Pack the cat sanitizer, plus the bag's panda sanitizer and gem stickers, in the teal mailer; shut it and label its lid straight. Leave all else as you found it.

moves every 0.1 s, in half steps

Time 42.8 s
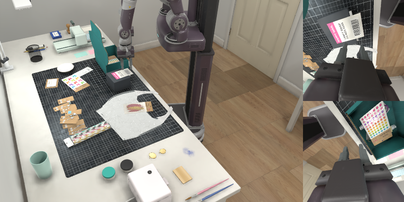C539 R461716659500600500400500494034e483595673 L467716592500600500599500512038e491594598

L500498502500500500496 B504431553
B504430554
B504429555
B504431554
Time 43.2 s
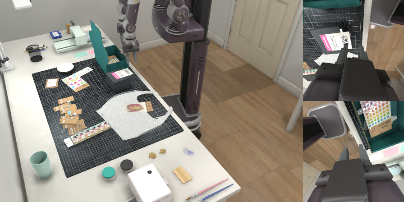C539 R456716675500600500402500478034e476595691 L473716609500600500596500528034e495594618

B504433552
B503437548
B503442544
B502449539
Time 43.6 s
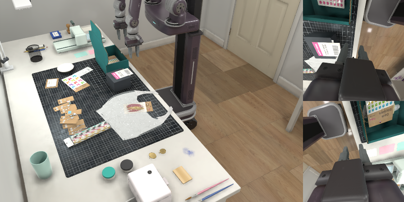C539 R450716688500600500406500465034e467595707 L476716626500600500591500542034e497594638

B502456534
B501465527
B501474520
B500484512
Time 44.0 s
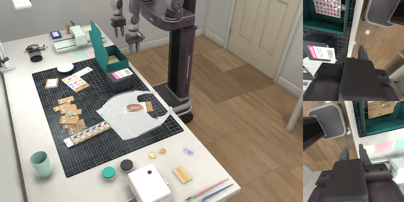C539 R445716695500600500410500457034e461595716 L476716635500600500587500549034e496594649

hold
hold
hold
hold
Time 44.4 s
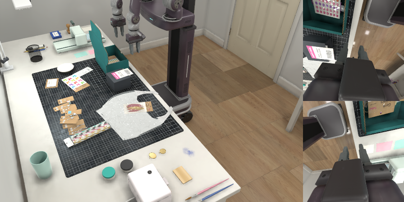C539 R445716695500600500410500456034e460595717 L476716636500600500587500550034e496594650

hold
hold
R500494502 L500494502
R502482501e500484500 L502482501e500484500
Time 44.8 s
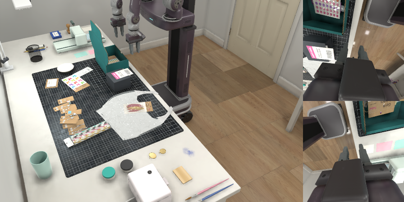C539 R445716695500600500410500456034e460594717 L476716636500600500587500550034e496594650

R502466501e500468498 L502466501e500468500
R500452502e500456500 L500452502e500454500
R500444502e503450505 L500444502e505448503
R500448502e503452503 L500448502e502452501
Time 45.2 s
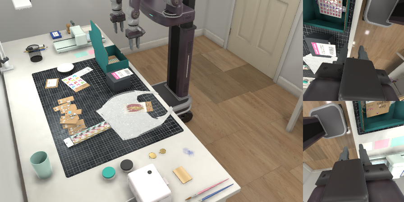C539 R445706695500600500410500456034e461585717 L476707636500600500587500550034e497585651

R502456501e500456500 L502454501e500456500
R502458501e500458498 L502456501e500458500
R500458502e500458498 L500456502e500458500
R500456502e498458500 L500458502e498460499
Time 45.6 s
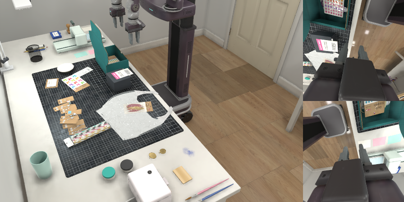C539 R445697695500600500410500456034e461576717 L476697636500600500587500550034e497575651

R500458502e498460499 L500460502e497460497
R500468502e494468493 L500468502e492468494
Re494484493 Le493482496
hold
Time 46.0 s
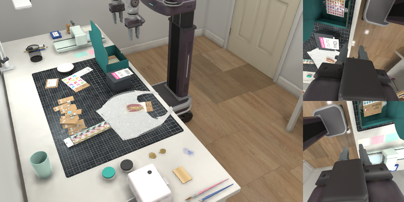C539 R445691695500600500410500456034e460570716 L476691636500600500587500550034e496569650

R502498501 L502498501
hold
hold
R473496500 L487494478
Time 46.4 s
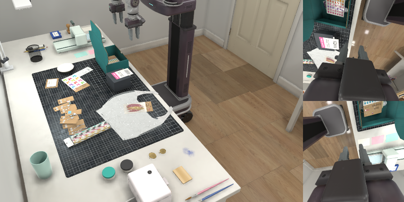C539 R445691695500600500410500456034e460570717 L476691636500600500587500550034e496569650

R442492497500498500500 L470492452500502500500
R412490494500496500500 L454490427500504500500
R395490490500496500500 L442488413500504500500
R391490482 L432488413
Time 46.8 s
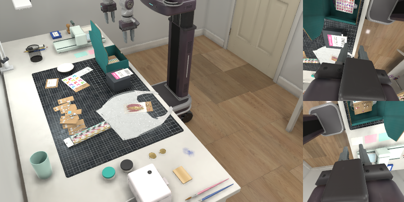C539 R428689694500600500411500454034e452572719 L467689622500600501588499548034e494572643

R393492472498498500500 L422490424498502500500
R397494456 L412492441
R405498446 L403496455499502502500
R418510441 L406510469
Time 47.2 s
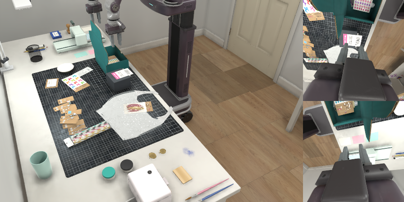C539 R406688686501600500411501454034e442581717 L449688608501600500588499547034e486581638

R434526448 L423528479
R461550466 L453550491
R486566485499500502479 L480566501499498502479
R501564496499502502500 L497562505499496502500
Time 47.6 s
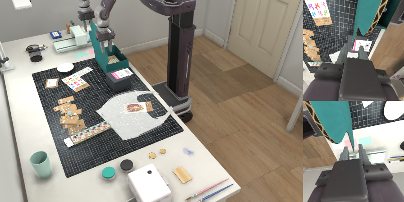C539 R396698678501600500411501454017e436595712 L437698604500600500588499547034e478593635

R506550501499508502500 L503546505500490502500
R507528503499520502500 L506526507500478502500
R507508504498532500500 L508508506500468502500
R510500506498538499500 L510500506500462502500
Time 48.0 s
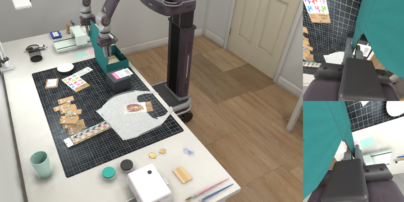C539 R397705678500600499406500466013e435600711 L438705605499600501581500559013e477598634

R512500505498540499500 L510500508502460501500
R514498505496540501500 L511500510502460501500
R515498505496540501500 L511498512503462503500
R515498505496538499500 L513498513503462503500
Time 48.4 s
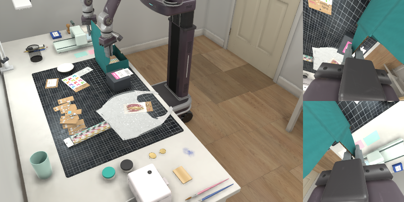C539 R400705679500600497400500495014e436597712 L440705606497600502560500580013e479596634

R517498504496538499500 L514498515503462503500
R519498504496540501500 L514498515503462503500
R521496503494540501500 L512498518503462505500
R521496501494540501500 L513498520501460506500
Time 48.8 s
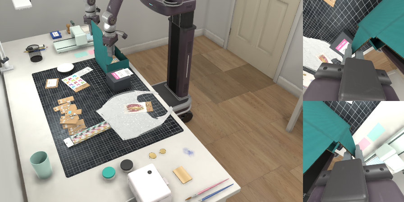C539 R403705679498600493403500523015e438594712 L443705609493600502536500593014e480593635

R521496501494538501500 L511498520501460506500
R522498499494538501500 L509498522501462506500
R522498497495540503500 L507498523501462506500
R521498495495540503500 L507498523501462506500
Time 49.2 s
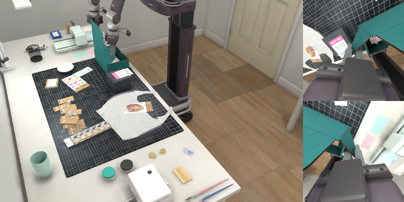C539 R407705679494599490413500550014e441592712 L445705613489599500507501600014e482590637

R521498495495538503500 L507498523501462506500
R521496493495538503500 L506498523499462506500
R522498491495540505504 L503498528499462506503
R527498483497540503500 L498498535499462506500
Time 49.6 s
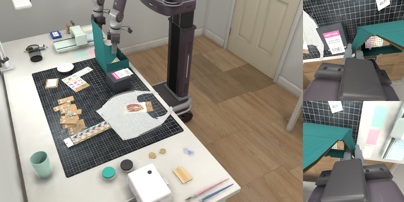C539 R412705677488599489431500572014e444590710 L445705618484599496479501598018e482588640

R529498477499538502500 L495498540501462504500
R528498471500536500500 L489498542500464502500
R524498470500532500500 L486498538500468500500
R516498480500520500500 L489498525500480500500
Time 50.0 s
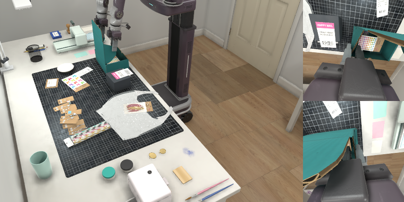C539 R417705671485599492452500588018e450590705 L444705626484598492455500589017e478586646

hold
hold
hold
hold
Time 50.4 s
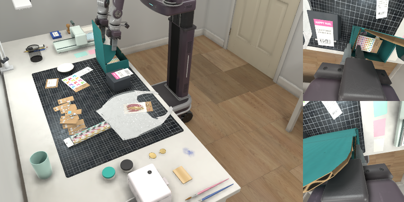C539 R418705670485598492455500589018e450591705 L443705627485598491452500588017e478586646

hold
R505500505502502489508 L498504500495500512500
R510500506505502478500 L496508501489502523500
R512498505509502477500 L494512501484502528500
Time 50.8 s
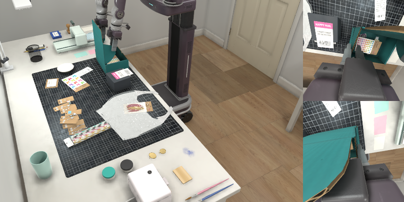C539 R419705670492599494456502590026e448591705 L442706626477596488452500588017e478586647

R508498506512502483500 L492510502483502531500
R505498505 L494510499483502531500
R502498501503500497500 L496508501483502531500
R502498501 L496508501483502531500
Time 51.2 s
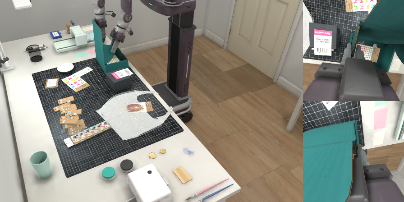C539 R420705671500600500457500590026e447593704 L441708626456587477453500588017e479591647

L496508501483502531500
L496508501483502531500
L496508501483502531500
L496508501484502528500
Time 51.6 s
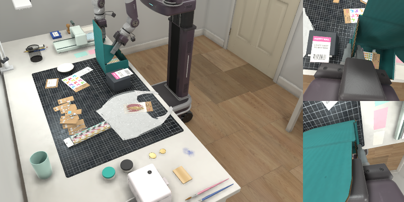C539 R420705671500600500456500590026e447593704 L439710626438572468455501589017e478600647

L499506502485500524500
L500502502492500516500
L500500502497500507483
L502498500500498502500
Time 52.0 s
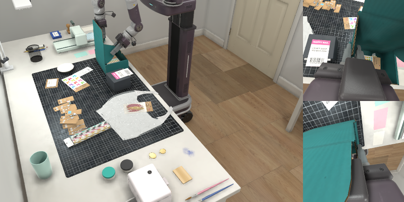C539 R420705671500600500456500590026e447593704 L439711626430562464455501589010e477607646

L504498499500494502500
L504498499
R502498501498500500500
R507504504491500506500 L505502503496500509500
